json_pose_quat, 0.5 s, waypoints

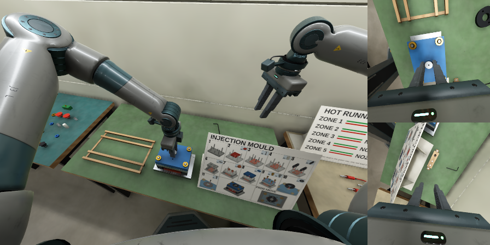R 473 -362 1199, 0 0 -100, 100 0 0, 36. L 438 10 990, 0 0 -100, 94 -33 0, 27. Base. Camera 135 -10 1541, 67 -6 -74, -10 -100 0
{"right": {"position": [0.473, -0.362, 1.199], "rotation": [0.002, 0.708, 0.706, 0.001], "gripper": 0.036}, "left": {"position": [0.438, 0.010, 0.990], "rotation": [0.000, -0.817, -0.577, 0.000], "gripper": 0.027}, "base": [0.000, 0.000, 0.000]}

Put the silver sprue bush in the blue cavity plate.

{"right": {"position": [0.473, -0.361, 1.199]}, "left": {"position": [0.438, 0.010, 0.978], "rotation": [0.001, -0.816, -0.577, 0.000], "gripper": 0.037}, "base": [0.000, -0.001, 0.000]}
